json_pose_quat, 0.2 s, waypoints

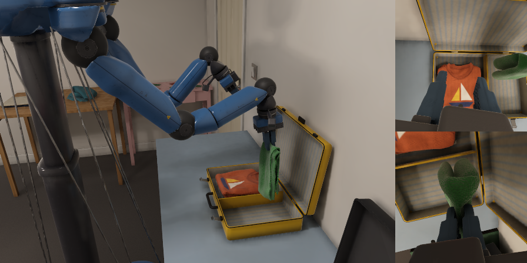R 653 -88 307, 13 0 -99, 99 0 13, 10. L 600 124 425, 56 -10 -82, -17 -98 0, 39. Base. Camera 241 -1085 831, 13 91 -40, 99 -16 -4
{"right": {"position": [0.653, -0.088, 0.307], "rotation": [0.048, 0.706, 0.705, 0.047], "gripper": 0.010}, "left": {"position": [0.600, 0.124, 0.425], "rotation": [0.024, 0.950, -0.083, 0.299], "gripper": 0.039}, "base": [0.000, 0.000, 0.000]}

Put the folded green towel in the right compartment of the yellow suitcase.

{"right": {"position": [0.652, -0.086, 0.308], "rotation": [0.051, 0.706, 0.704, 0.046], "gripper": 0.005}, "left": {"position": [0.599, 0.127, 0.426], "rotation": [0.025, 0.952, -0.078, 0.295]}, "base": [0.016, -0.034, 0.000]}
